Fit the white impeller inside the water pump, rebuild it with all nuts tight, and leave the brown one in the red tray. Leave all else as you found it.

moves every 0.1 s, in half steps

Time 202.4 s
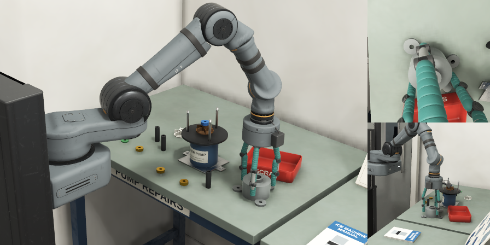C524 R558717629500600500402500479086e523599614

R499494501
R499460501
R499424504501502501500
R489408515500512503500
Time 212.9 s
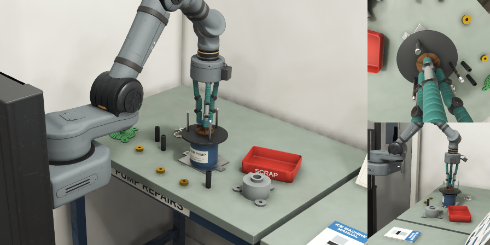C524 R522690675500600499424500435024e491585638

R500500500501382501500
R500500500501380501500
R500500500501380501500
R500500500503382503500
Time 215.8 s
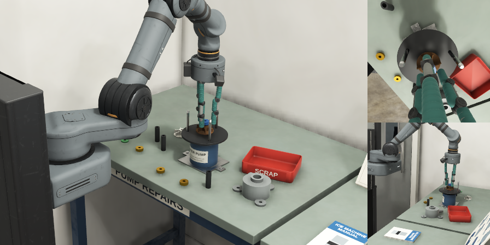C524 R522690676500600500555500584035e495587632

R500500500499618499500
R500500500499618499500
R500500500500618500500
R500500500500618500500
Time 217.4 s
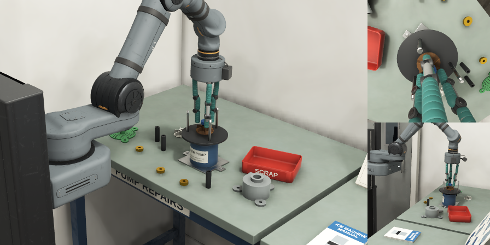C524 R522690676500600500414500448035e491584637

R500500500499620501500
R499500501497620500500
R499500501499612499481e496500504
R500500500499566499500
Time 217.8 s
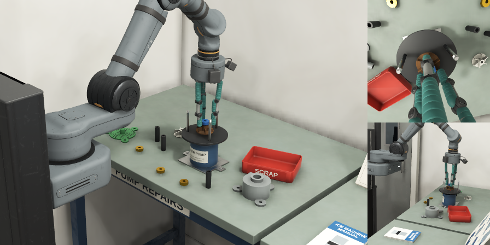C524 R522690676500600500406500533035e490584639

R501500499500516500500
R501500499500454500500
R500500500500404500500
R500500500501384501500
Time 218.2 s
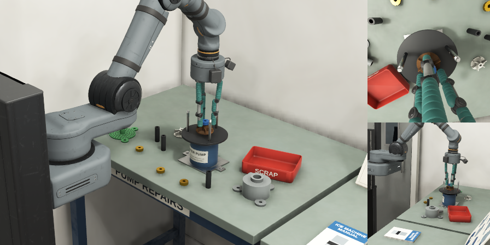C524 R522689676500600500400500507031e490584638

R500500500501382501500
R500500500503382500500
R500500500503380500500
R500500500500382500500
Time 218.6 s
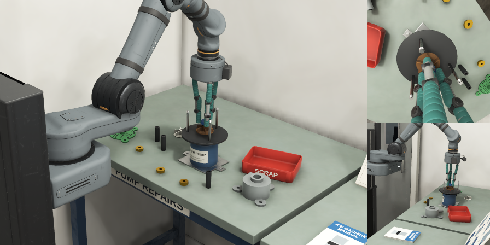C524 R522690675500600500432500427024e492585636

R500500500500382500500
R500500500501382501500
R500500500501380501500
R500500500501382501500
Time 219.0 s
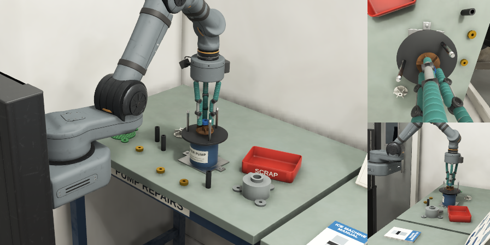C524 R522689675500600500515500401023e493585635

R500500500501382501500
R500500500501380501500
R500500500501380501500
R500500500501380501500
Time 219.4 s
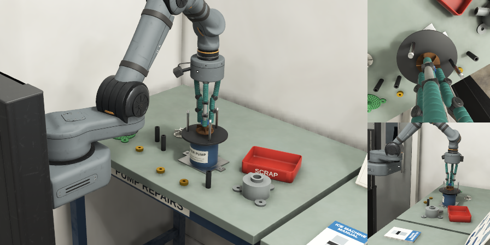C524 R522689676501600500587499451023e493586634

R500500500501382501500
R500500500501382501500
R500500500501382501500
R499500499501382501500
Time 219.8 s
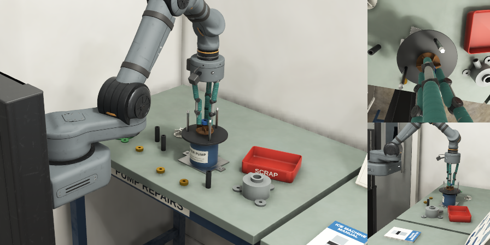C524 R522689676501600500593499537023e494587633

R499500499500382503500
R499500499500382503500
R499500499501380501500
R499500499501382501500
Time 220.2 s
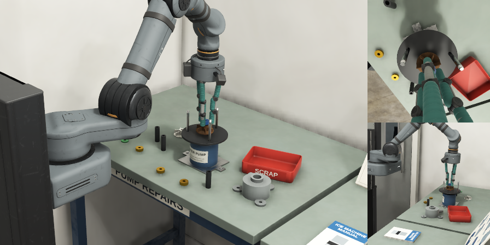C524 R522689676500600500529500596023e495587632

R499500499501390501500
R499500499501432501500
R500500497501476501500
hold
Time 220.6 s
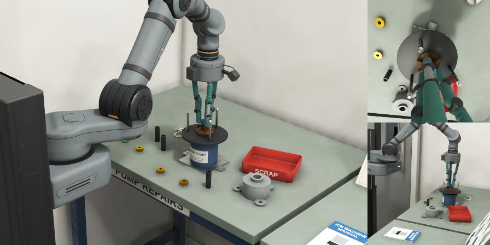C524 R522689676500600500476500597023e495588632

hold
R501500499499500501511
R500500500499510501500
R500500497500552500500
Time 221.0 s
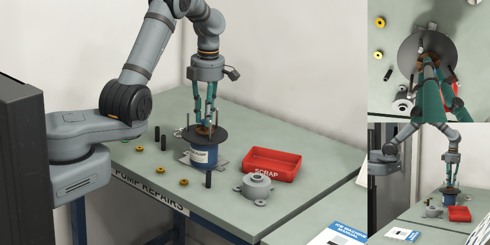C524 R522689676500600499478501598030e495588632

R501500499500596500500
R500500500500614500500
R499500501500616500500e501500499
R499500501500618500500
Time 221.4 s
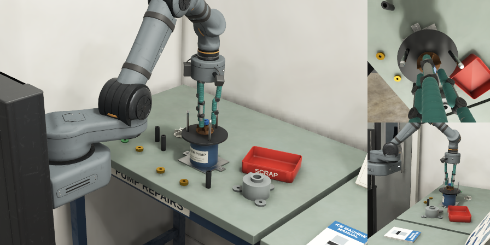C524 R522689676500600500554500584035e495587632

R500498500500620500500
R500500500500620500500
R500500500497620500500
R500500500497618500500
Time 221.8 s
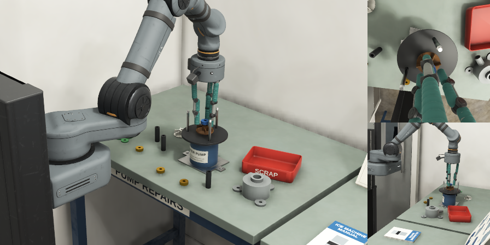C524 R522689675500600500600500509035e494587633

R501500501500618500500
R500500500500620500500
R500500500499618499500
R500500500499618499500
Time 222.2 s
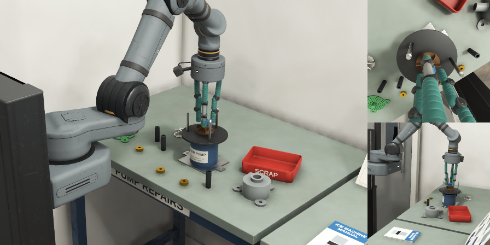C524 R522689675500600500569500428035e494586634

R499500501500618500500
R500500500500620500500
R501500499499620499500
R500500500497618500500
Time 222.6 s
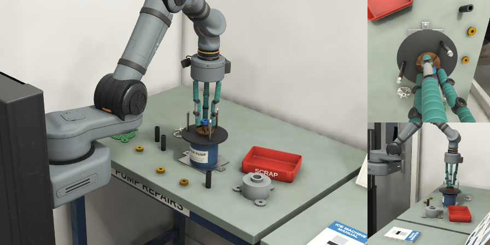C524 R522689675500600500486500401035e492585636

R499500501500618500500
R500500500499618499500
R500498500499618499500
R500500500499618499500e497500503
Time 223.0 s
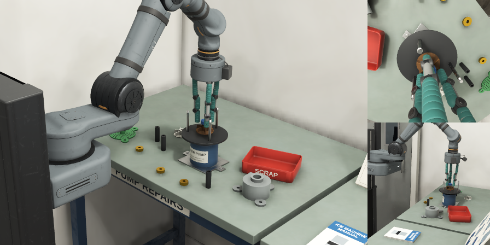C524 R522689676500600500414500449035e491584637

R500500500500610500481
R501500499500570500500
R500500500500516500500
R499500501500454500500
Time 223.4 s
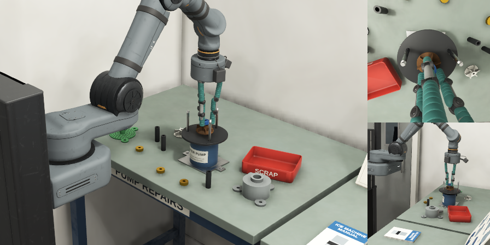C524 R522689676500600500400500497025e491584637

R500500500500404500500
R500500500500382500500
R500500500500380500500
R501500499500382500500
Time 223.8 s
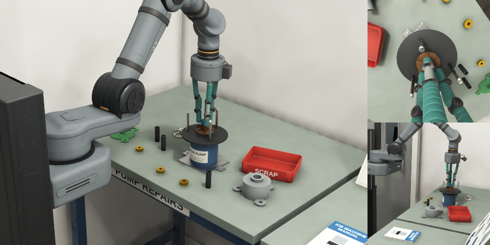C524 R522689676500600500432500427024e492585636

R501500499501380501500
R501500499501382501500
R501500499501380501500
R501500499501382501500
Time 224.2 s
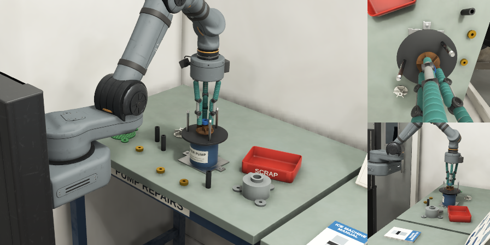C524 R522689676500600500515499401024e493585635

R501500499501382501500
R500500500501382501500
R500500500501382501500
R500500500501380501500
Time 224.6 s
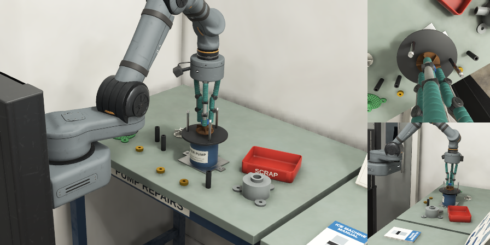C524 R522689676500600500587500450023e493586634

R500500500501382501500
R500500500501382501500
R500500500501382501500
R500500500501382501500
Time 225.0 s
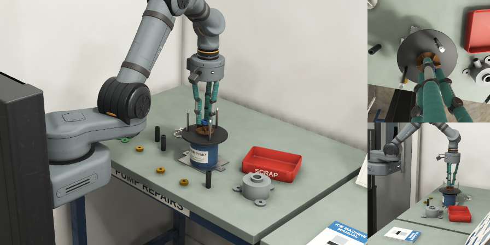C524 R522689675500600500593500537023e494587633

R500500500501380501500
R500500500501380501500
R500500500501382501500
R500500500501382501500
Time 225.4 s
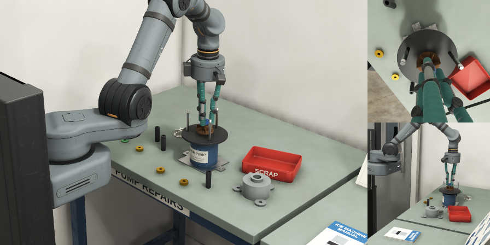C524 R522689676501600500530500595024e495587632

R500500500501388501500
R500500500501430501500
R499500499501476501490
hold
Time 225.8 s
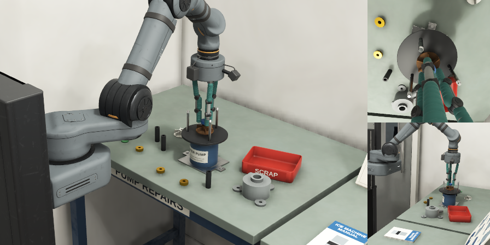C524 R522689676500600500476500597023e495588631

R499500499499500501500
hold
hold
R499500499499500501511
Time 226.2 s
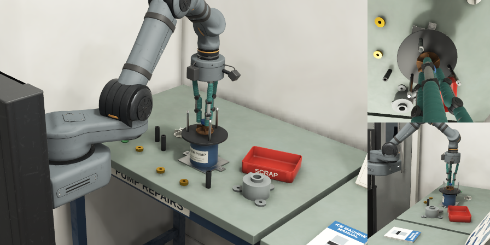C524 R522689676500600500476500597024e495588631

R499500499499510501500
R499500499500550500500
R500500500500594500500
R501500501500616500500e503502500
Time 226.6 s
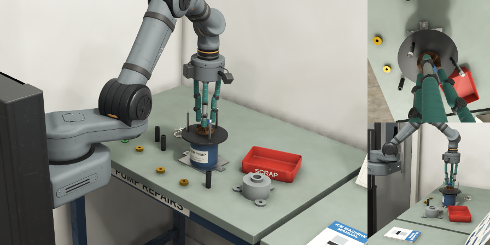C524 R522689675500600500524500597035e495587632

R501500501499620501500
R500500500499618501500
R499500501499618499500
R499500501499620499500
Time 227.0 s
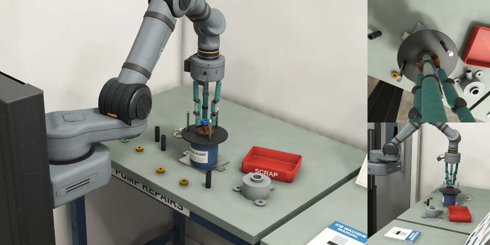C524 R522689676500600500591500542035e495587632

R500500500500618500500
R501500499500618500500
R501500499499620499500
R500500500497618500500
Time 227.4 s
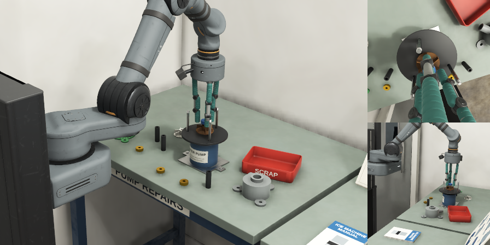C524 R522689675500600500589500454035e494586633

R499500501500618500500
R500500500500618500500
R500500500500618500500
R500500500499618499500
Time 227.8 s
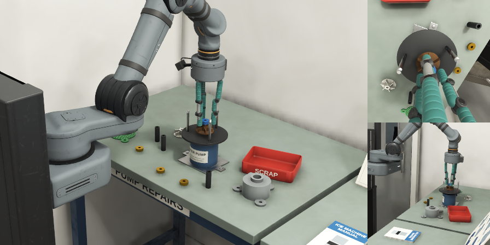C524 R522689676500600500520500402035e493585635

R500500500499618499500
R500500500499618499500
R500500500500618500500
R500500500500620500500
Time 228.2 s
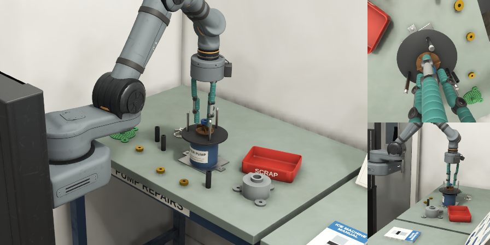C524 R522689675500600500435500424035e492584636

R500500500497618500500
R500500500497616500500e497502503
R500500500499610499481
R501498499500570500500
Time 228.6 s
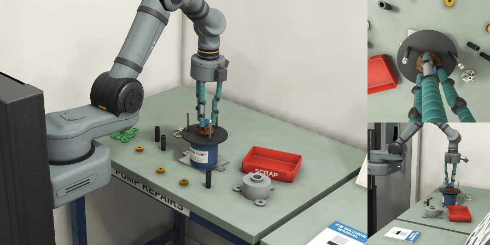C524 R522689675500600500400500495033e491584637

R500498500500516500500
R499500501500452500500
R500500500500404500500
R500500500501384499500
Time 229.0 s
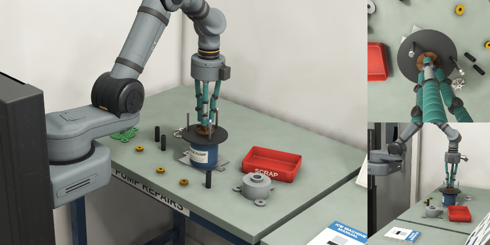C524 R522689676500600500412500453024e491585637

R500500500503382500500
R499500499501382501500
R499500499501380501500
R499500499501380501500
